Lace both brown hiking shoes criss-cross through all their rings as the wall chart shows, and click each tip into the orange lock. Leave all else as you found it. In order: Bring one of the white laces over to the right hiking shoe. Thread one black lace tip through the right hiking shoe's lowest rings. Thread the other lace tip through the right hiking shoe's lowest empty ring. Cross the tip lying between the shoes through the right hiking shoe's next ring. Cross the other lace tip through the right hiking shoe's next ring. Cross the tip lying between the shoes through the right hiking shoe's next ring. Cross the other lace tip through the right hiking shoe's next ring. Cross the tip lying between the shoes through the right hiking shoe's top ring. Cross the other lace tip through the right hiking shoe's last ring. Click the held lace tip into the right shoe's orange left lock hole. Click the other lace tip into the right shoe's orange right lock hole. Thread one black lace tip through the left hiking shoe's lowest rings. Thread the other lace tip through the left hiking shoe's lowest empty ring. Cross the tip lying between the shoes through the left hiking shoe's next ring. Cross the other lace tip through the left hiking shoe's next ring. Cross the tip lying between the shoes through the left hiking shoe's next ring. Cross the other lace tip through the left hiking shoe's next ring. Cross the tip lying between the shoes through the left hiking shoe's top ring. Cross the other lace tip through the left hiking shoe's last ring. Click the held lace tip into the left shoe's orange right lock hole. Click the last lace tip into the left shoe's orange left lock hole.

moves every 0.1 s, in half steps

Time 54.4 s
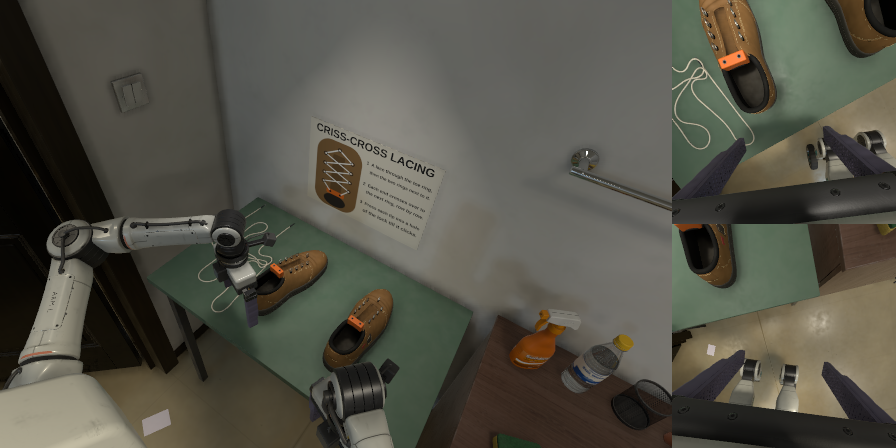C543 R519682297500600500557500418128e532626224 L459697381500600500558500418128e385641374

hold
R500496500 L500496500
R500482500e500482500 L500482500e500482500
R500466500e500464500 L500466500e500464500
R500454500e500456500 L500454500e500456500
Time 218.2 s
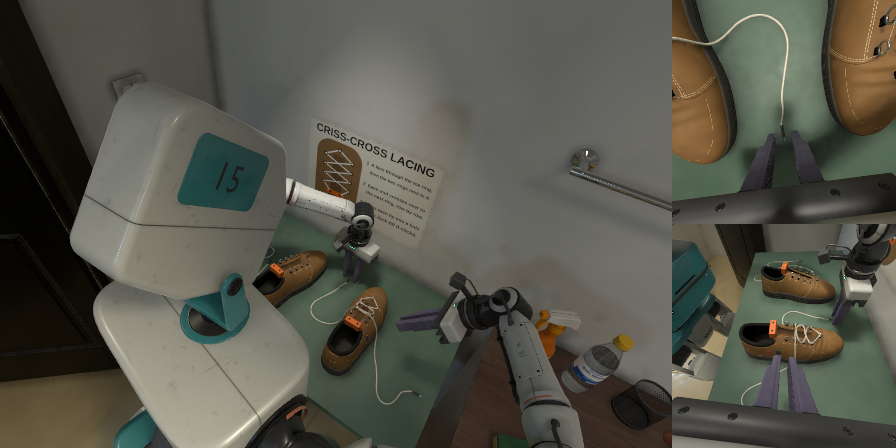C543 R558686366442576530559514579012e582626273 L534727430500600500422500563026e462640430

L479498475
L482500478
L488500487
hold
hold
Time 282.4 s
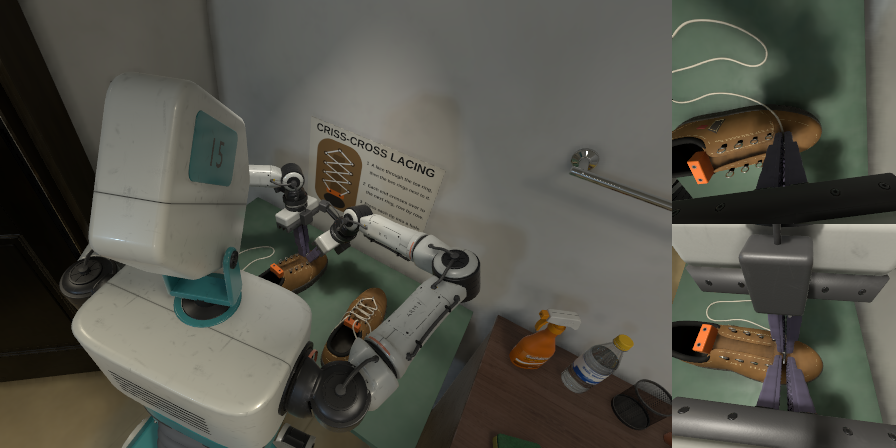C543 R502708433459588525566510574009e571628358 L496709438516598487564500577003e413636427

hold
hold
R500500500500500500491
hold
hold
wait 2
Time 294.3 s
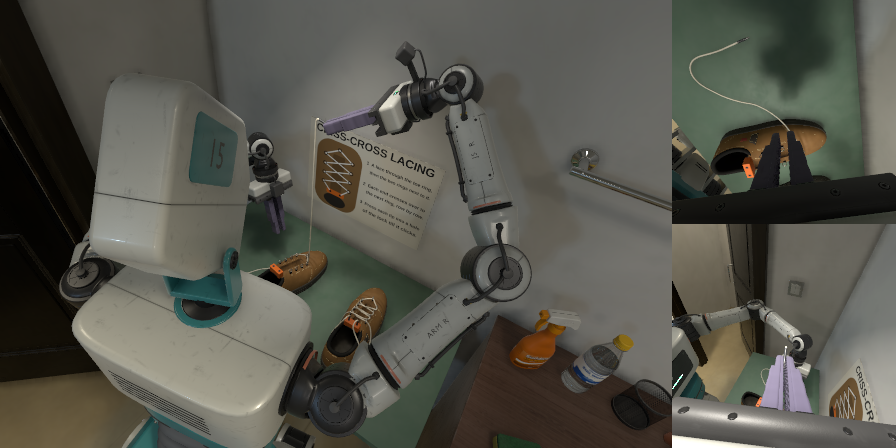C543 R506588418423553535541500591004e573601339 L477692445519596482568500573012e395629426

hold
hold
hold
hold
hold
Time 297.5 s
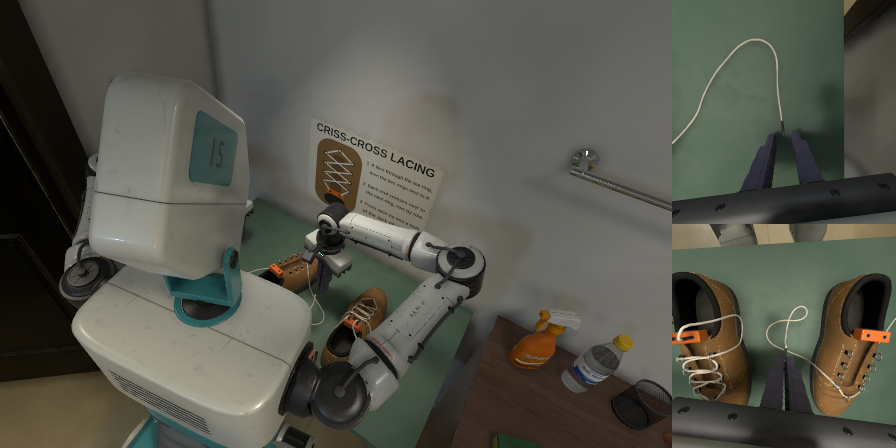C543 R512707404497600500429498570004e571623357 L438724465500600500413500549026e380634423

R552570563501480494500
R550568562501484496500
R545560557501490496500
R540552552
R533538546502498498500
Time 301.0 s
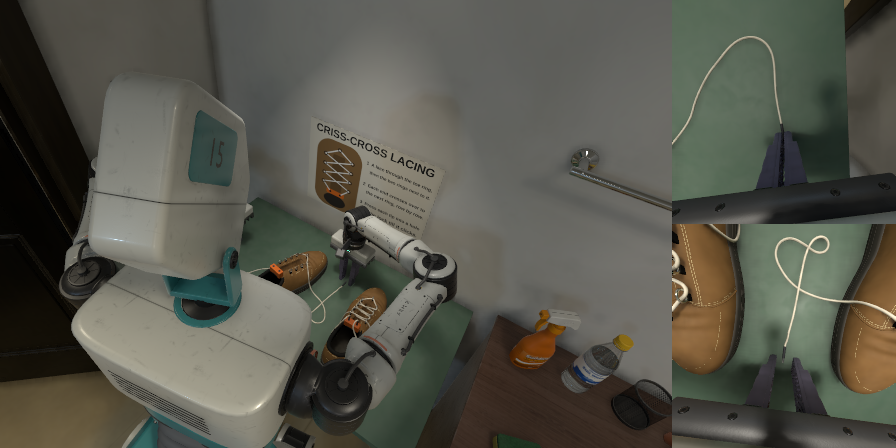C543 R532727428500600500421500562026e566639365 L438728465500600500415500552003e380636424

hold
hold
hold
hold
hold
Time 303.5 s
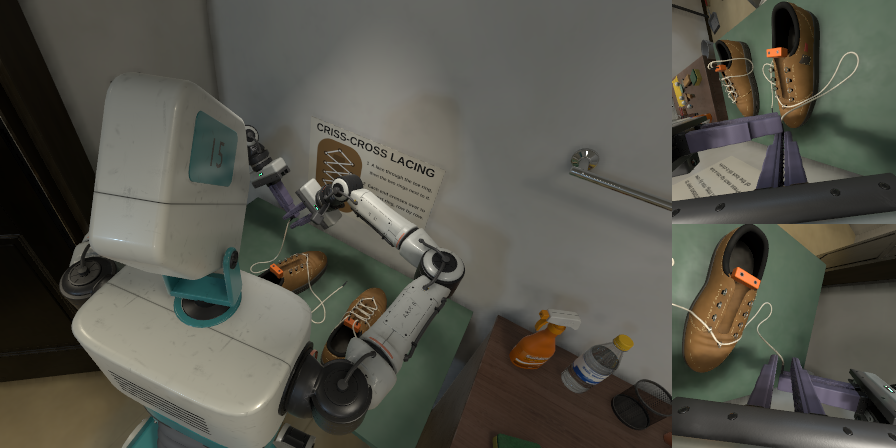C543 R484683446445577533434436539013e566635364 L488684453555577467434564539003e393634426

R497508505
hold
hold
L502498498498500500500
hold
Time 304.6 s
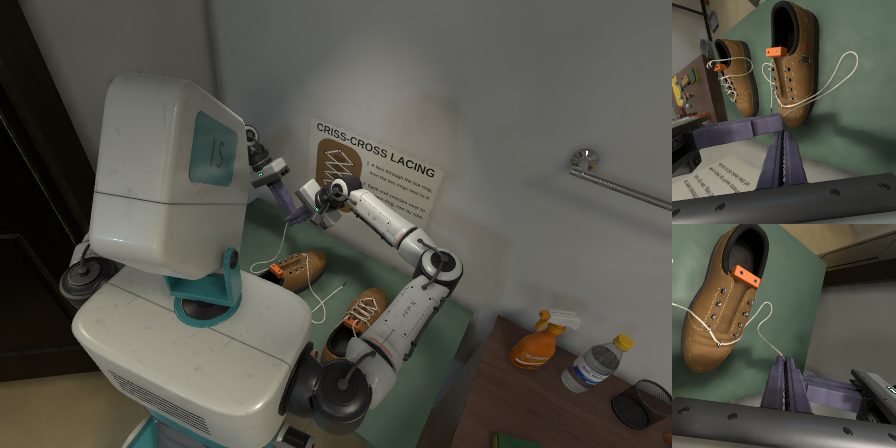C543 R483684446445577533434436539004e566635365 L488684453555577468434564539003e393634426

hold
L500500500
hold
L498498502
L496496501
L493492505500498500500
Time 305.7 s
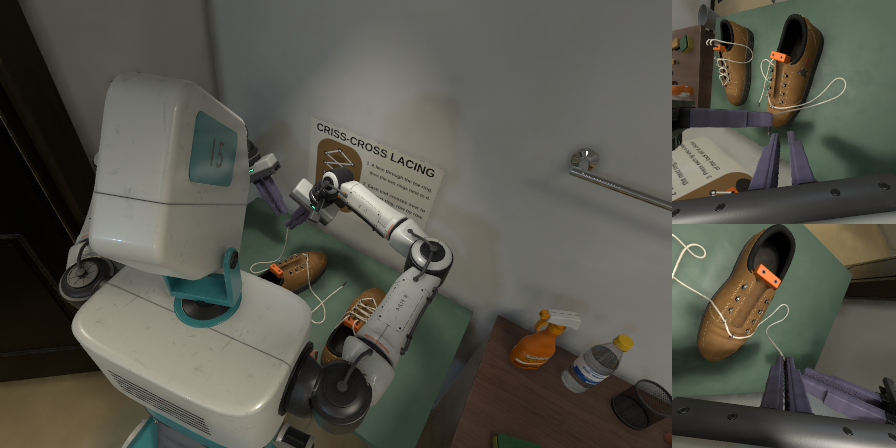C543 R485687445458587525416452526004e561632368 L476684455550583475415553507014e386630425

R515526487494452445500 L448528495463438537500
R517526489490448444500 L462530477449442536500
R519522488487446448500 L474528468439448536500e533498507
R521522486487442456500 L482528461436452539500e548508513
R525522481487438466500 L492524461442458539500e548520513
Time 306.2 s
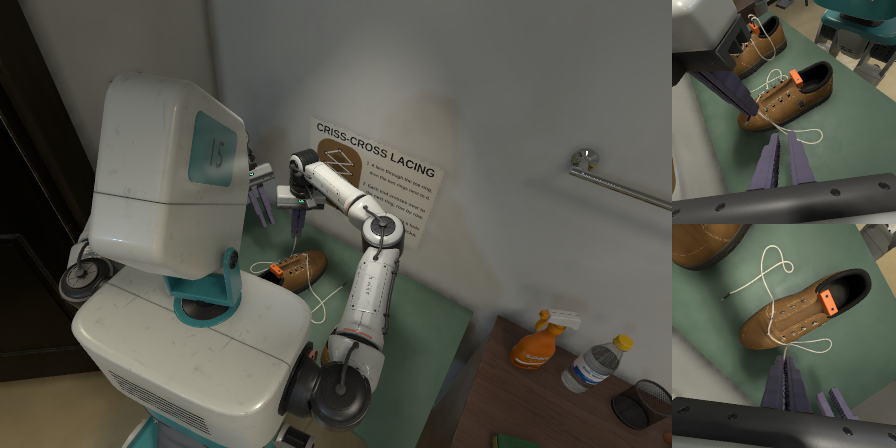C543 R490693441495600502403496478004e538626378 L468692448537581454417507445014e390629425

R528522475486432479500 L505526466457470529500e546522512
R531522470487434487500 L522528474473482519500
R534520468484448490500 L539530482488492510500
R529518470482464490500 L542530487
R519516471480484487500 L532522493
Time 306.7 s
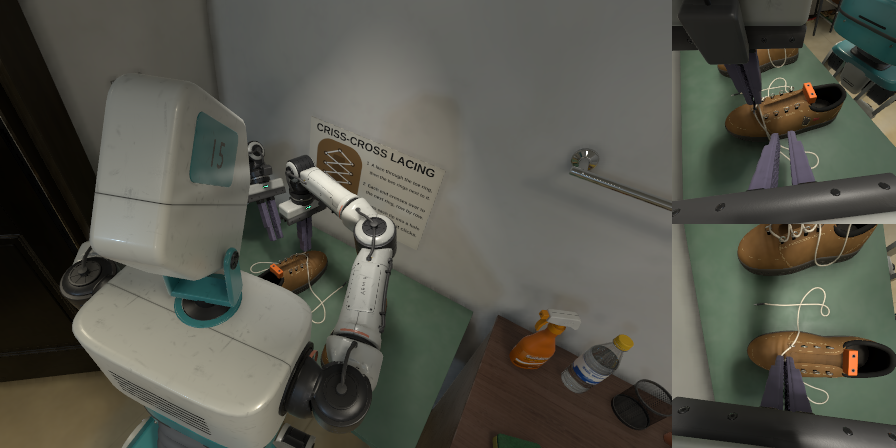C543 R497698434509599490423500436004e534629379 L475699442533576444424486437014e401635427

R510512474483498486500 L517512496
R499508475488502489500 L507504497
R492508480
R490506488 L502500500500500500500
R493504494
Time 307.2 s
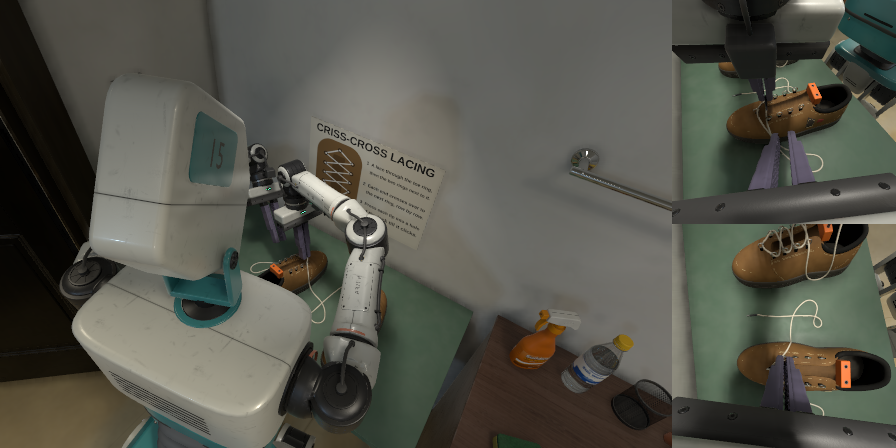C543 R497701428516597481423500436004e530630380 L477701442533576444424486436014e403635427

hold
hold
hold
R498506502498500498500
R498512502497500497500
R495516503 L502502500
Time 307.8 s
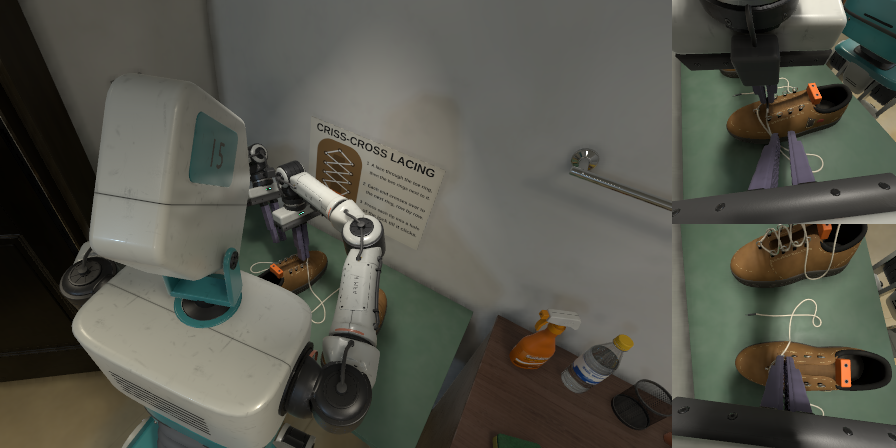C543 R497702428517596479423500436004e528631381 L477701442533576444424486436014e403635427

R495518505503500503500 L506506499
R494516507510500508500 L515512495
R494510509514502511500 L524518495
R492506510517500514500 L528520496
R492506510519500516500 L528520496
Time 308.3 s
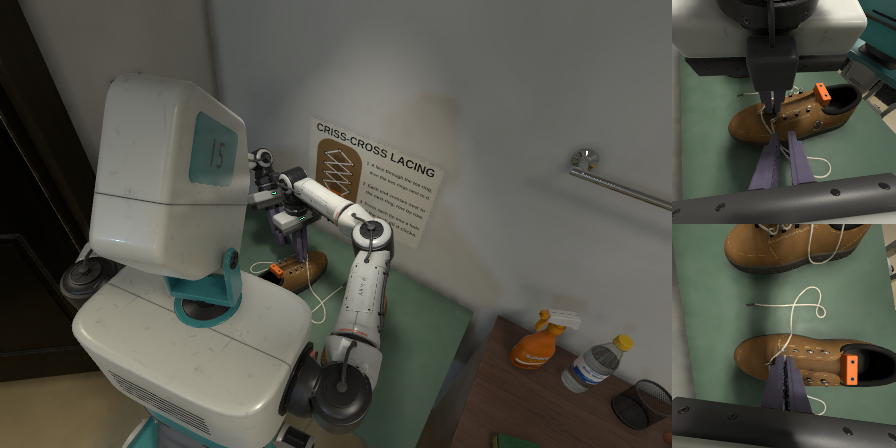C543 R495706430510599489423500436004e535632380 L482705441533576444424486437014e407638428

R492504510517500516500 L526518493
R492504508513500513500 L522518493
R495504505508500508500 L517512489
R497502503505500503500 L513508487
L511504488
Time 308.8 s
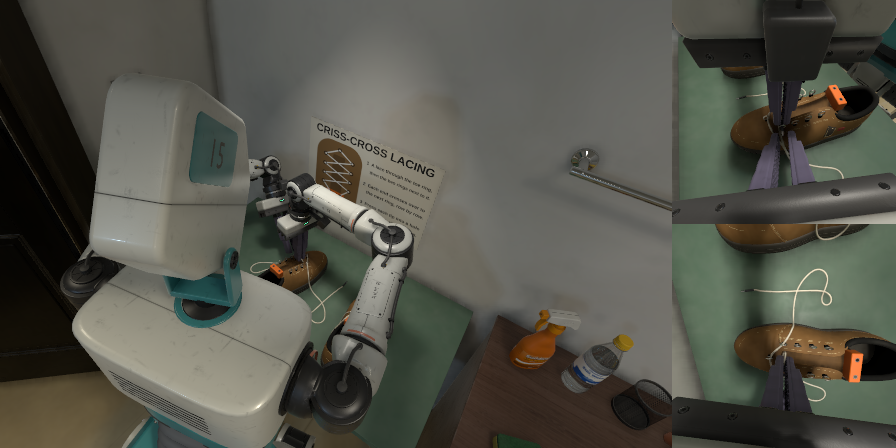C543 R493707432500600500423500436004e544632377 L487708439533576444424486437014e411640428

L508504492
hold
hold
L500500500500500500486
hold
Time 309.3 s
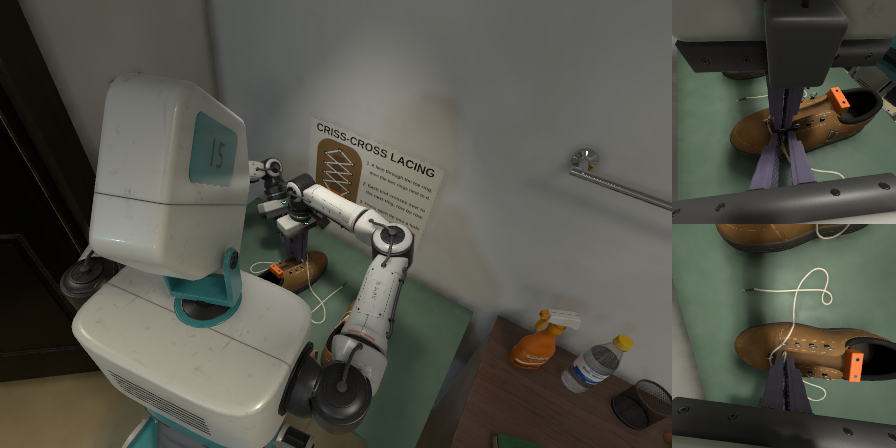C543 R493707432500600500423500436004e544632377 L489709437533576444424486436014e411640427

hold
hold
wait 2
R500500500500500502510
R500500500500500502505
L498500502
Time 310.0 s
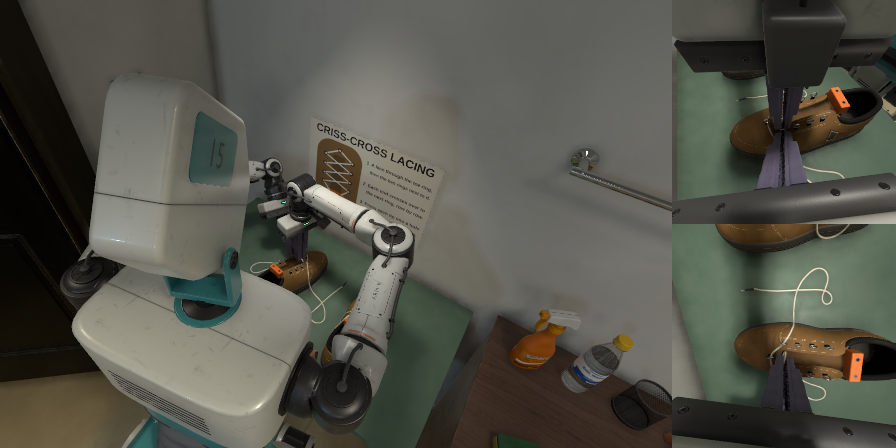C543 R493707432500600500423500436005e544632377 L489709437533576444424486436003e411640428

L495500505
R500500498500500500505 L486500515
L478500526
R500496500 L470496532
R500492498 L467492538
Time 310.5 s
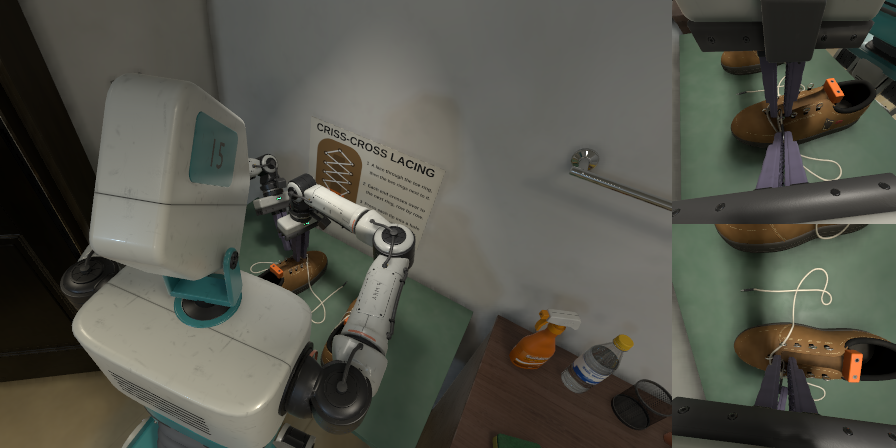C543 R493707432499600500423500436012e544632377 L484709442533576444424486436003e410641428

R506482491 L469474538
R516470483503498503500e530476484 L475446529500500500500
R528462467508494508500e565472463 L484412517500494498500
R544460450513490515500e599478440 L491384502501488494500
R552460442517488518500 L497366487502482490500
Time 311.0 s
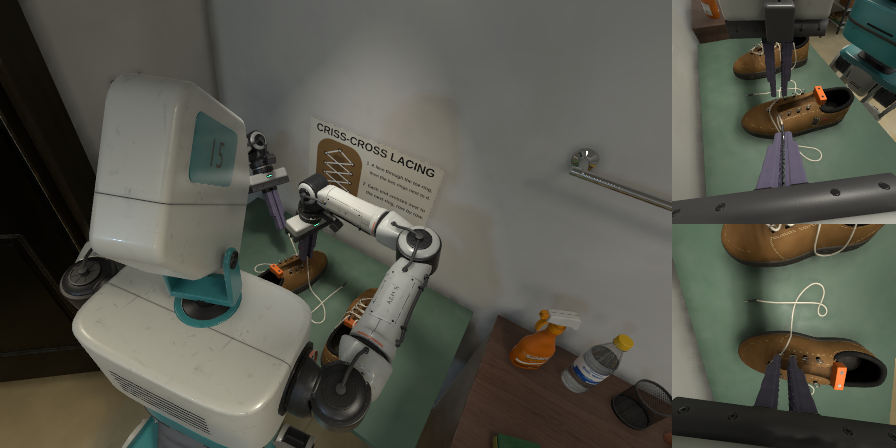C543 R499699425493600507426500433012e558627369 L478690449538575446427488433003e405632427

R552462440518488518500 L500354480501478488500
R544472448515490514500 L501352476499478485500e426432474
R530482466508494508500 L502350474497478485500
R514492483503496505500 L502350474495478485500
R503498495 L503350476495478485500
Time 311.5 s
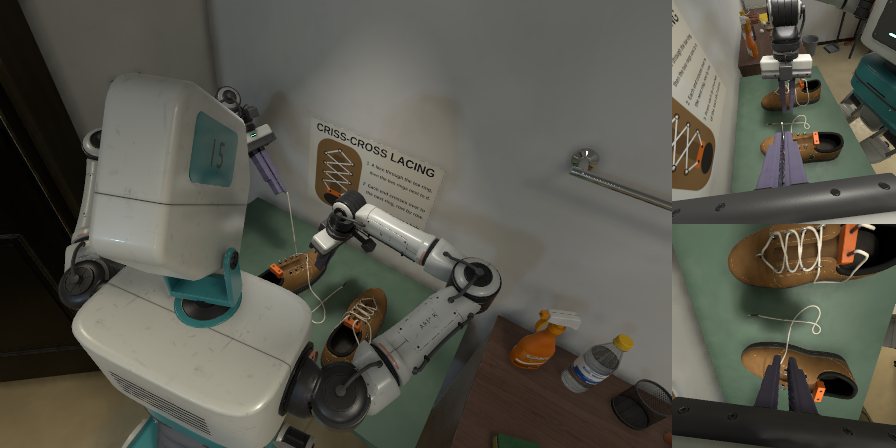C543 R509692414481597518431501427012e577627351 L478649442557570457443497418003e386615420

L503352476495478485500
R500500500 L503352476496478483500
L504354474494478482500
L503358476493480484500e486456468
L505370479495484487500e500456473
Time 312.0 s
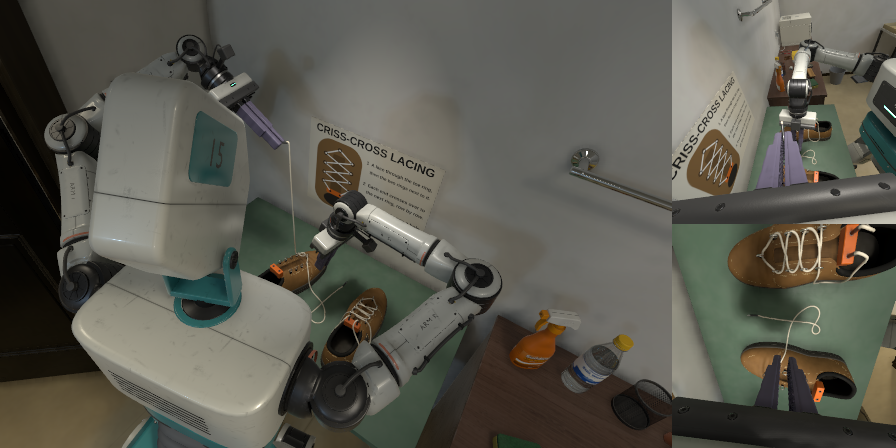C543 R509692413481597518431500427012e577627351 L479612436574559467459500409003e379603412

L504392482496490489500e511464480
L503422488497494493500
L502456492
L501478496
hold
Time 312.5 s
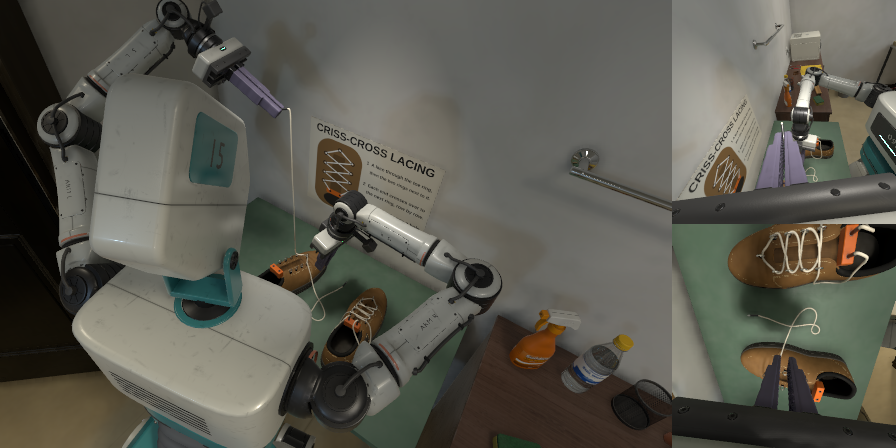C543 R509692413481597518431500427012e577627351 L480590432580553471466500406003e382596409

hold
hold
hold
hold
hold
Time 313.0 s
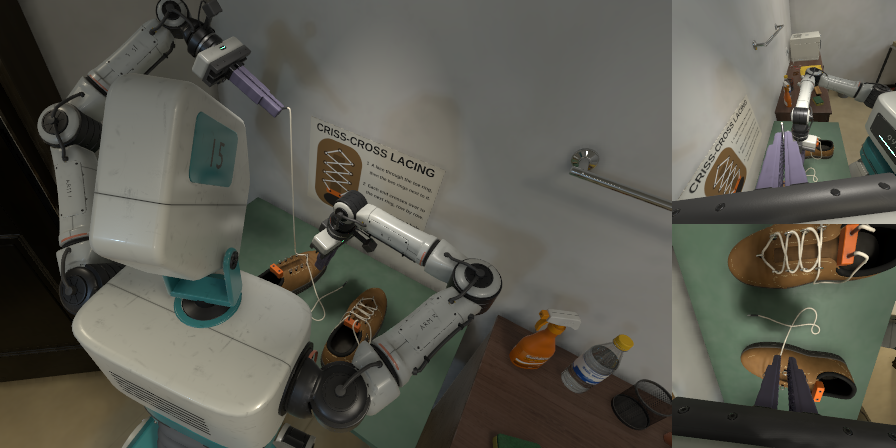C543 R509692413481597518431500427012e577627351 L480589432580553471466500406003e382596409

hold
hold
hold
hold
hold
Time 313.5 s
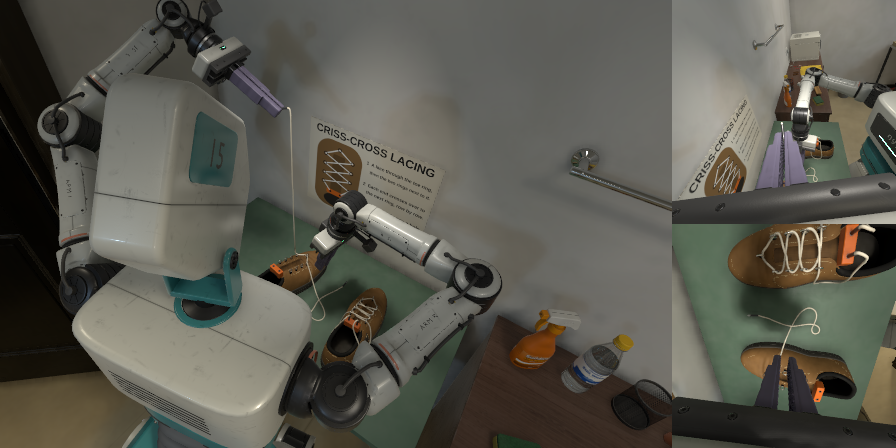C543 R509692413481597518431500427012e577627351 L480590432580553471466500406003e382596409

hold
hold
hold
hold
hold
hold
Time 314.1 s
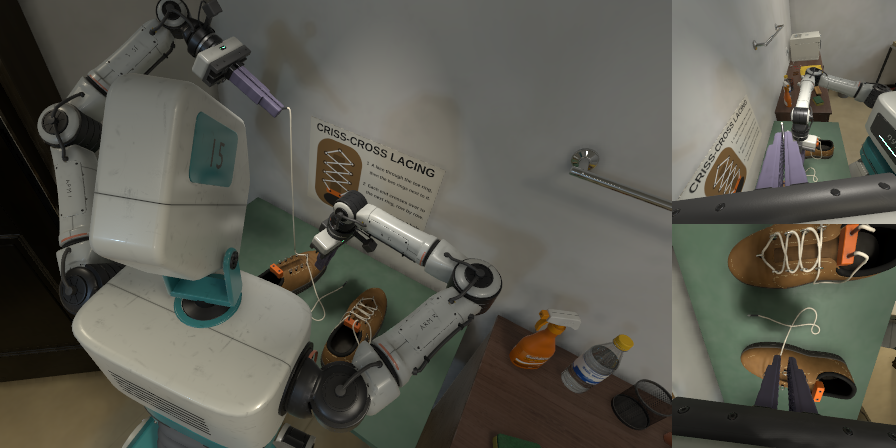C543 R509692413481597518431500427012e577627351 L480590432580553471466500406003e382596409

R510506502496514501514 L490504516500500500508
R519514506491530502500 L479510538
R530530511484554500500 L462520570
R540546515477576501500 L449530591500502500500
R541556517478590499500 L448540595508504500500
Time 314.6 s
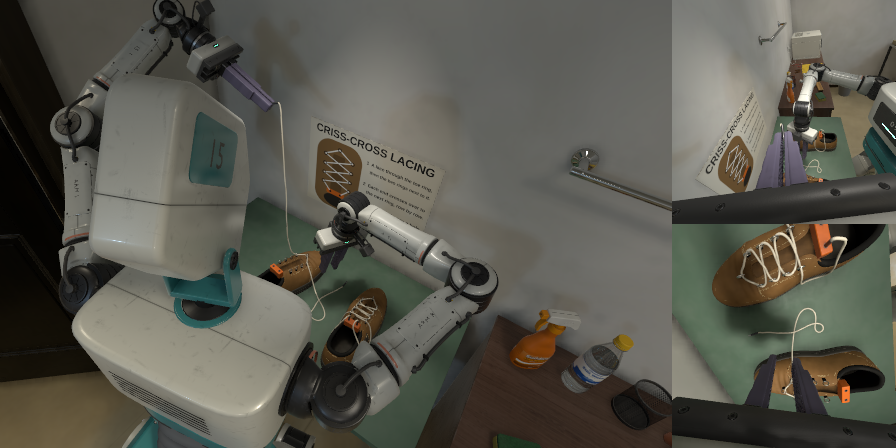C543 R515698416486598513409492460026e576628352 L472593446580553470465500406004e386599412

R539562519478594497500 L459552583518510502500
R535566520480596496500e477514530 L485570552538524506500
R533568519483594492500e475512529 L511588523558538508500
R529566519488582491500 L526596502567550511500
R523562517492566492500 L532600495569556511500
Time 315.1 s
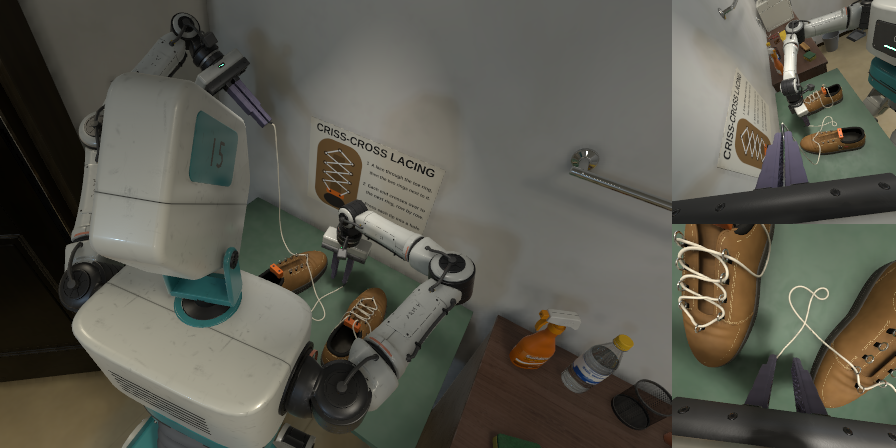C543 R525716421497600502411497545026e570633360 L469614458569568474440532427004e393604417

R514550511497540495500 L537602492567562513500
R507534506500516498500 L532602493563566512500
R502516502 L514602501559570513500
R500506500500500500500 L490602516554574514500e507514508
L464604533550578515500
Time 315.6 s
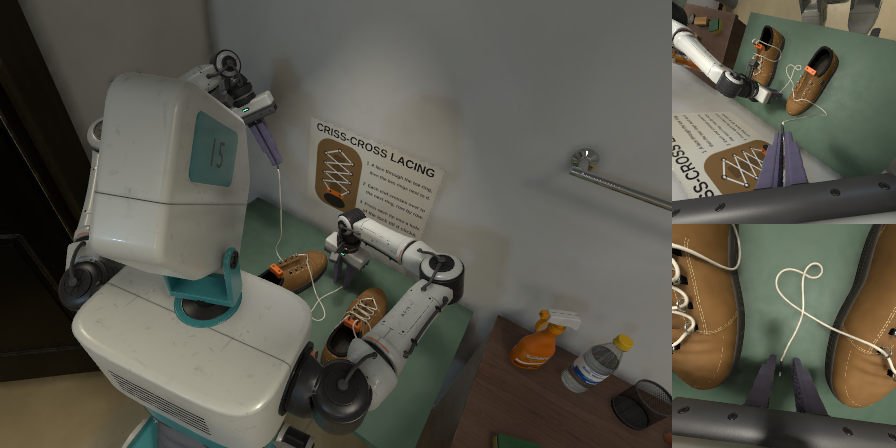C543 R527725422500600500421500562026e568637363 L474643459544588483411546503004e395608419

L441608544546580514500
L428610550540582515500
L425608551535584516500
L423604551531582517500
L421604552525582516500
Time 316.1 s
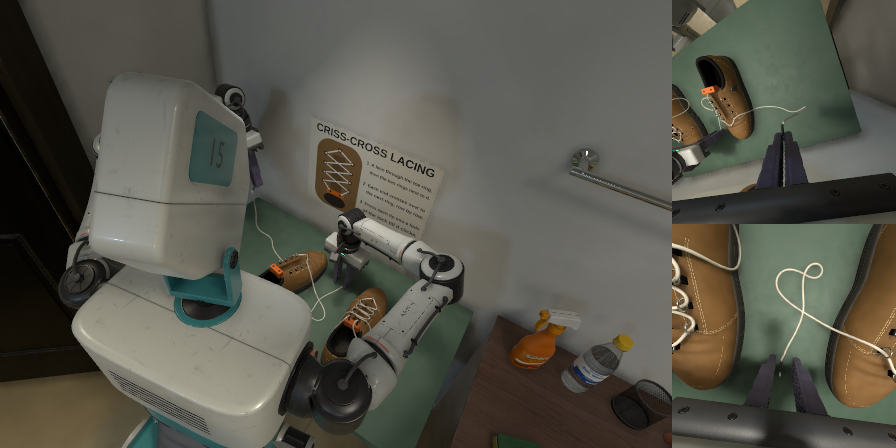C543 R527725422500600500421500561026e568637363 L456673472521598492441519578004e391618423

L430602558521582515500
L447602564517580514500
L484596564515574514500
L520590558512570513500
L548582535508562510500
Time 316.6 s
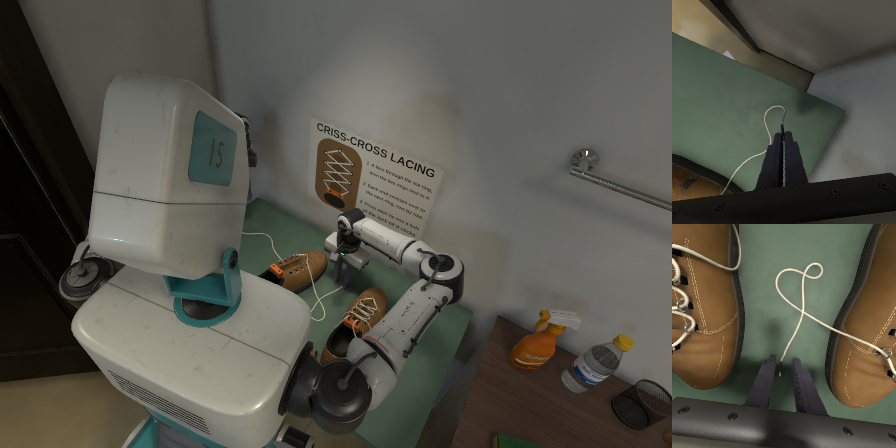C543 R527725422500600500421500561026e568637363 L446700488504600497508502600004e402632427

L562576507507554506500
L565572482505550503500
L565572463502544500500
L560564460500534500500
L555552463500524500500e521516496
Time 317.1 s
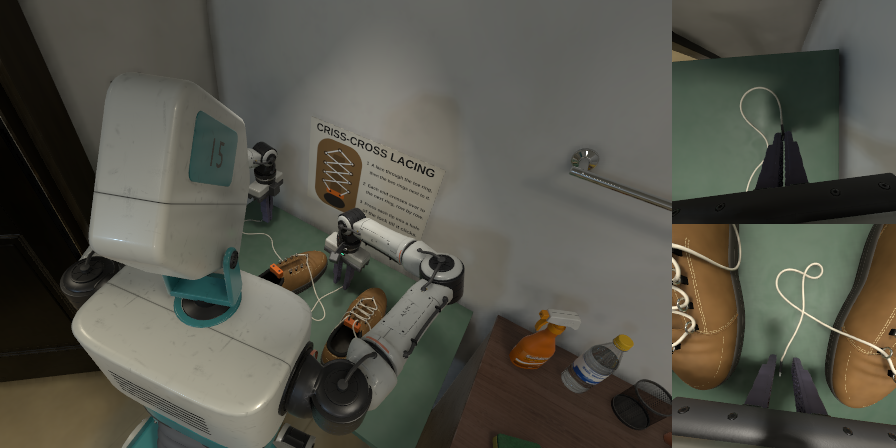C543 R527725422500600500421500561026e568637363 L463720483500600500550500586004e414642427

L548538468500512498500e519508498
R500500500 L541528470500504498500
L537518473
L536510477500500500508
L526504483
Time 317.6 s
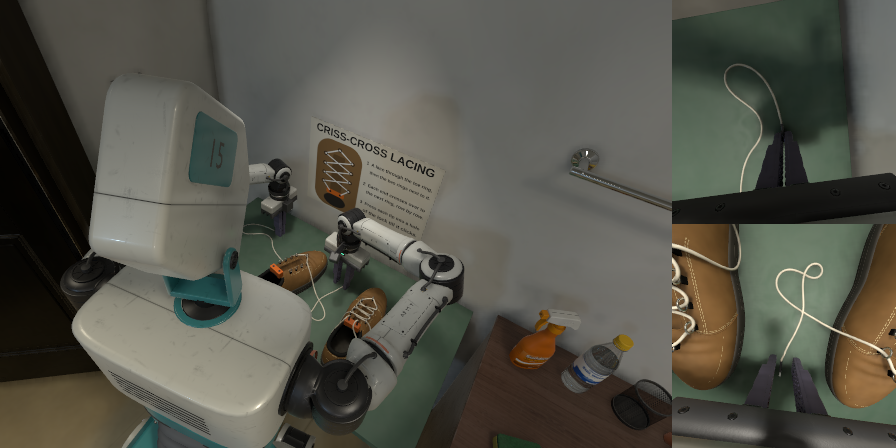C543 R527725422500600500421500561026e568637363 L474727475500600500556500583004e419643426

L515502489500500500522
L507500495
hold
hold
hold
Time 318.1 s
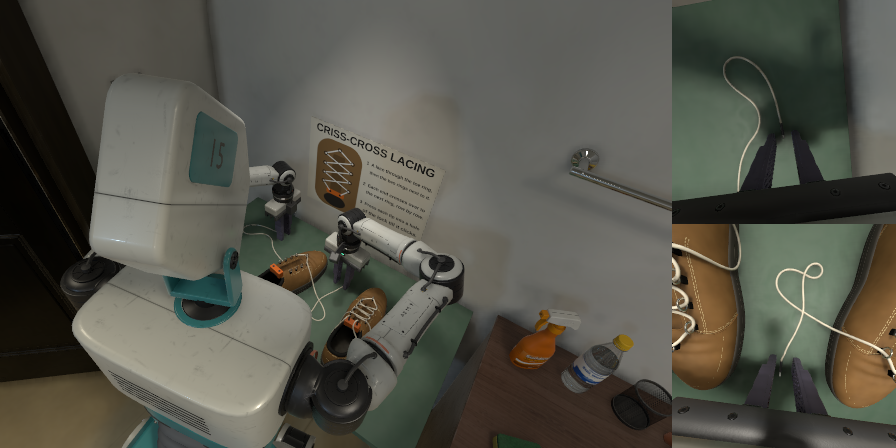C543 R527725422500600500421500561026e568637363 L476727474500600500556500583026e421643426

hold
hold
hold
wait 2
R503508497500498500500
R504514493500494500500
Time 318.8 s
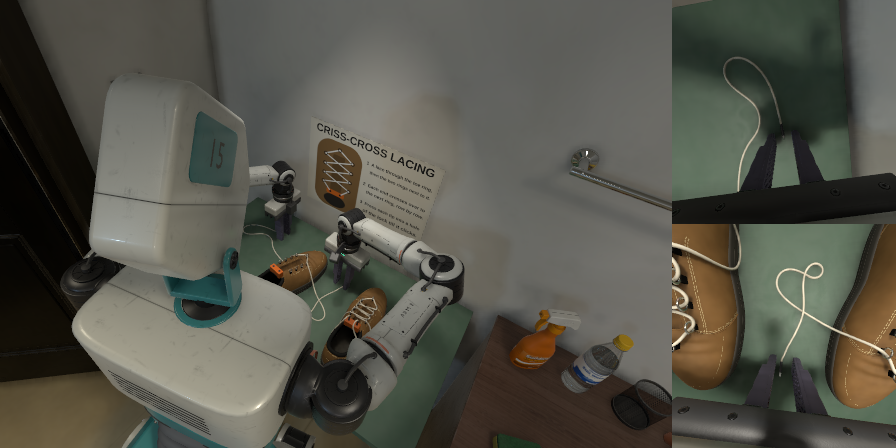C543 R527725422500600500421500561026e568637363 L476727474500600500556500583026e421643426

R503516495
R500512498
R500506498
hold
hold
R500502500500500500474
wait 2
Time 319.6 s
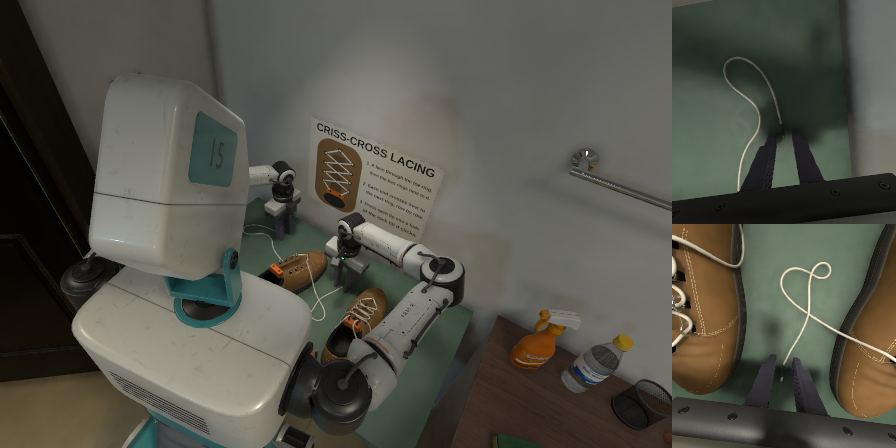C543 R528728421500600500419500559026e569639362 L476727474500600500556500583026e420643426

hold
hold
hold
hold
hold
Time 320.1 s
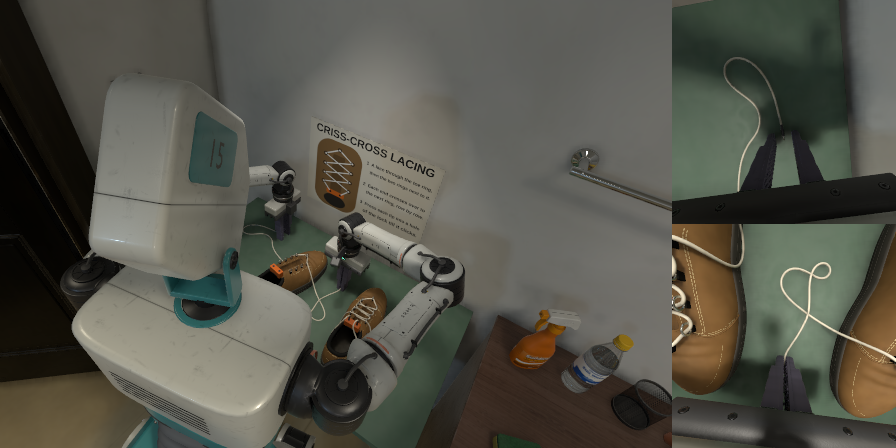C543 R528728421500600500419500559003e569639362 L476727474500600500556500583026e421643426

hold
hold
hold
hold
hold
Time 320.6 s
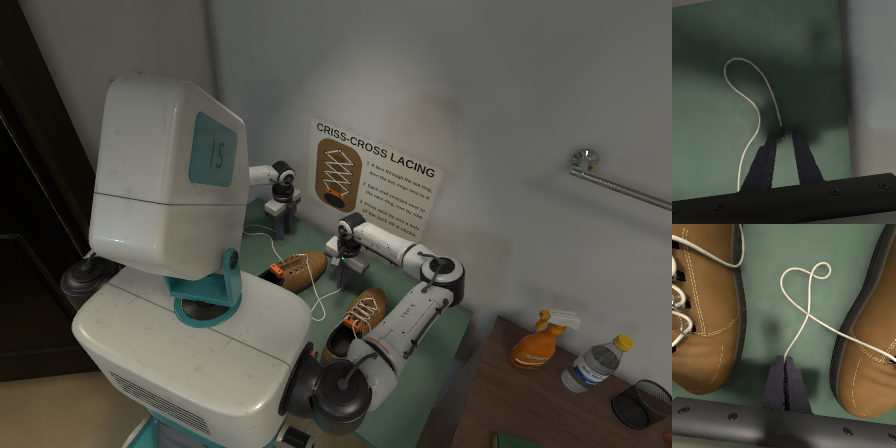C543 R528728421500600500419500559003e569639362 L476727474500600500556500583026e421643426

hold
R500486498500494500500 L500486502498494500500
R500466498498486498500 L502470502497484497500
R500440498498464498500 L502454500493460494500
R499420494497440497500 L500446498487436493500
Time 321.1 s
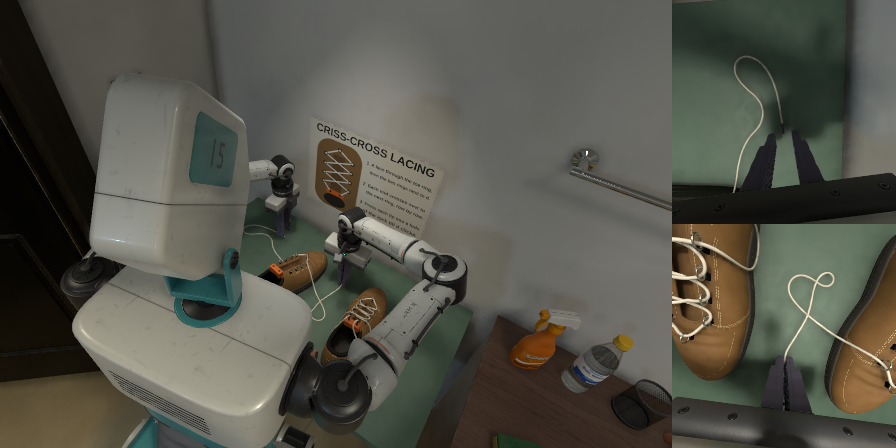C543 R528720421501600500412501547003e569635362 L477721474503600497542501591026e420641426

R500414492495420495500 L501444494481422494500
R492418490493408494500 L501448488477412495500
R476432489493402496500e484466507 L496452479474408496500
R458450485490402498500e477472513 L491454474473410500500
R443470490490404498500e463484527 L493456476471410504500
